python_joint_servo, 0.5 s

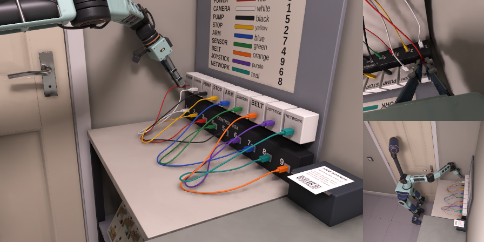R joints 2 80 77 63 -108 67 67, 757 299 160, 57 0 -82, -1 100 -1, 11. Torso joints 395. Base. Camera 249 -744 405, 42 84 -33, 90 -44 1
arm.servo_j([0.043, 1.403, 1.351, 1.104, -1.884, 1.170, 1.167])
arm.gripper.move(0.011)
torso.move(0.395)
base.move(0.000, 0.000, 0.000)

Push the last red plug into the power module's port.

arm.servo_j([0.034, 1.407, 1.349, 1.077, -1.879, 1.163, 1.150])
arm.gripper.move(0.000)
